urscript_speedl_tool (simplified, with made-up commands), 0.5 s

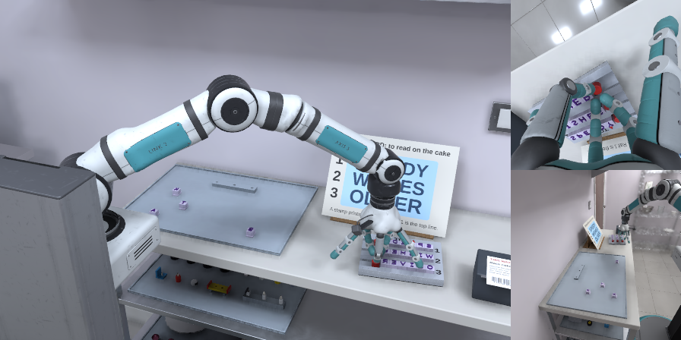R 296 808 1117, 0 100 0, 19 0 98, 14, tips 0 -16 145, 107 -35 134, 9 11 145, -9 12 145, -102 -33 138. Base. Camera 860, -1 45 89, 100 2 0

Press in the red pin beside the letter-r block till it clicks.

speedl(in_tool([-0.001, 0.001, -0.009, 0.00, 0.00, 0.00]), a=5)
rq_move(202)
set_thumb([0.000, 0.000, 0.000])
set_index([0.006, -0.002, -0.006])
set_middle([0.002, 0.003, 0.000])
set_ring([-0.002, 0.002, -0.001])
set_little([-0.007, -0.003, -0.007])
set_base([0.000, 0.000, 0.000])
